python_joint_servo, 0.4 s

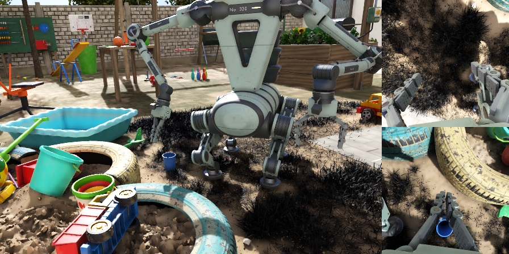R joints 18 80 -89 119 -7 -46 109, 297 -386 216, 41 -12 -91, -27 -96 0, 3. L joints 4 53 -23 113 49 -90 32, 406 320 301, 0 0 -100, 0 -100 0, 116. Torso joints 17. Camera 1392 288 659, -87 -39 -29, -39 92 -4
right.servo_j([0.315, 1.394, -1.545, 2.076, -0.115, -0.801, 1.903])
right.gripper.move(0.003)
left.servo_j([0.061, 0.917, -0.405, 1.974, 0.851, -1.574, 0.561])
left.gripper.move(0.116)
torso.move(0.017)

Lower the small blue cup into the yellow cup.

right.servo_j([0.167, 1.362, -1.682, 2.034, -0.468, -0.854, 2.206])
right.gripper.move(0.007)
left.servo_j([0.061, 0.915, -0.406, 1.972, 0.850, -1.572, 0.561])
torso.move(0.018)
